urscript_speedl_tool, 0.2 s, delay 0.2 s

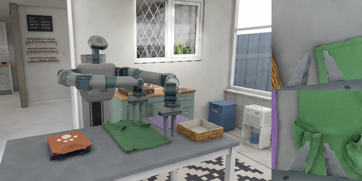R 8 468 1398, 0 100 0, -93 0 -37, 34. L 182 475 1148, -2 100 -1, -90 -2 -43, 34. Base. Camera 517, 0 19 98, 100 1 0

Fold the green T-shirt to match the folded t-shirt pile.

speedl(in_tool([-0.003, -0.004, 0.006, 0.00, 0.00, 0.00]), a=5) # right
rq_move(186) # right
speedl(in_tool([0.001, -0.001, 0.009, 0.00, 0.00, 0.00]), a=5) # left
rq_move(187) # left
set_base([0.000, 0.000, 0.00])
